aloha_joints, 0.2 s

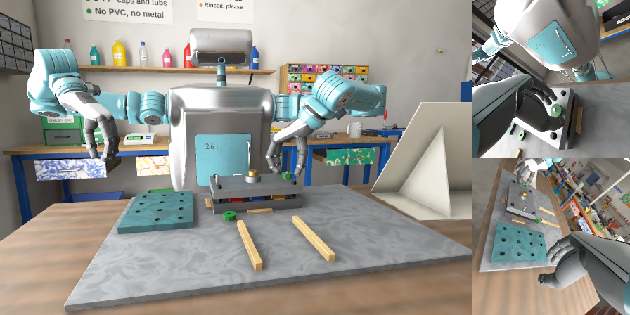R joints 141 85 -112 120 111 -68 -15, 429 -315 1035, 0 0 -100, 65 76 0, 34, tips 15 22 124, 23 71 125, 6 71 125. L joints 106 41 -89 98 130 -85 -77, 422 131 975, 0 0 -100, 71 71 0, 37, tips 15 -21 125, 24 -73 126, 7 -73 125. Torso joints 233. Base. Camera 1033 -118 1136, -96 18 -19, 18 98 0
[1.844, 0.707, -1.554, 1.718, 2.273, -1.483, -1.351, 0.39, 0.015, -0.021, 0.125, 0.024, -0.073, 0.126, 0.007, -0.073, 0.125, 2.460, 1.475, -1.952, 2.086, 1.939, -1.183, -0.254, 0.35, 0.015, 0.022, 0.124, 0.023, 0.071, 0.125, 0.006, 0.071, 0.125, 0.233, 0.000, 0.000, 0.000]

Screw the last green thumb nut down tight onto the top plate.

[1.877, 0.685, -1.523, 1.692, 2.299, -1.500, -1.306, 0.41, 0.015, -0.020, 0.125, 0.024, -0.074, 0.126, 0.007, -0.074, 0.125, 2.459, 1.475, -1.952, 2.085, 1.939, -1.183, -0.255, 0.35, 0.015, 0.022, 0.124, 0.024, 0.072, 0.126, 0.006, 0.071, 0.125, 0.233, 0.000, 0.000, 0.000]
